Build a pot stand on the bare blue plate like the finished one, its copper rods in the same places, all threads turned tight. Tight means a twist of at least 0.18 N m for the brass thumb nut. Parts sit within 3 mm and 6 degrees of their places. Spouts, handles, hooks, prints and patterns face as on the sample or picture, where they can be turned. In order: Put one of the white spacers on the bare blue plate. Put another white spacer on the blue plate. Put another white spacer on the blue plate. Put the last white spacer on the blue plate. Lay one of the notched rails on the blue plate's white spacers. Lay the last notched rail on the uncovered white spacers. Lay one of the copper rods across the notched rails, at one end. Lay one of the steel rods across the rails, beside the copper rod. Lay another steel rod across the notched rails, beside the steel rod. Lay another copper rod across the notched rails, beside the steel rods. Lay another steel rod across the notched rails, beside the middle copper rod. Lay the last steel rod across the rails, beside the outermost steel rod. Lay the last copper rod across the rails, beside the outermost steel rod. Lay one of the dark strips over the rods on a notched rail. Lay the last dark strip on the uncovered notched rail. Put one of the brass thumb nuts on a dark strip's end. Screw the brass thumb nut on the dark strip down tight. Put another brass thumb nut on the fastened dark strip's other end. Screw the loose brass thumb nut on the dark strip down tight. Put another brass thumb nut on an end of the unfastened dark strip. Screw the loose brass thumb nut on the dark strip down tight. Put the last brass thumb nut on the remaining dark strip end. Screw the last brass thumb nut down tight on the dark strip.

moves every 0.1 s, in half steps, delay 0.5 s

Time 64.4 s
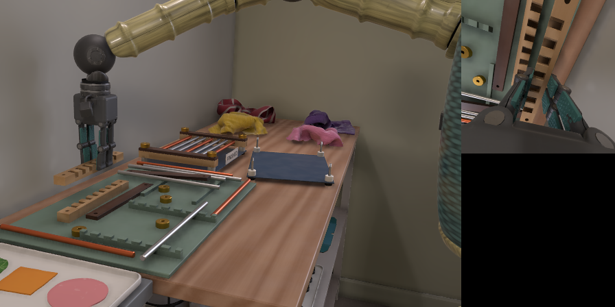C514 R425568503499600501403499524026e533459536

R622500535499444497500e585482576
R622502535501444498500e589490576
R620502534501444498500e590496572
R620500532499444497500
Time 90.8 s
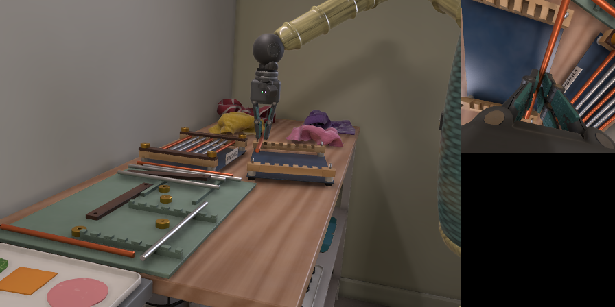C514 R522566581500600499401500512010e628453597

R499500497
hold
hold
hold
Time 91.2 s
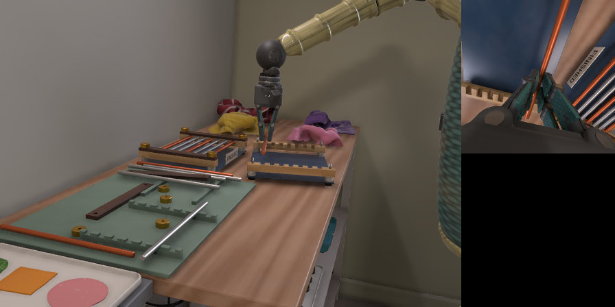C514 R524571589500600500401500510010e629456598

R500508500
R497518501
R497522501
R500520500
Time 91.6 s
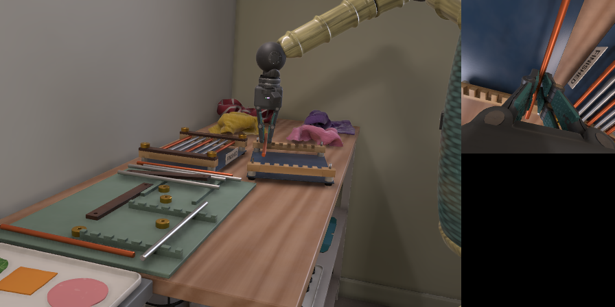C514 R524572589500600500401500510010e629456599

R501516496
R501512496
R501508498
R500504500
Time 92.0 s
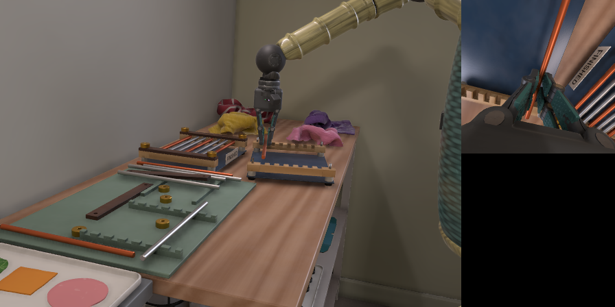C514 R523574589500600500401500510010e627457599

hold
hold
hold
R501498498500500500510
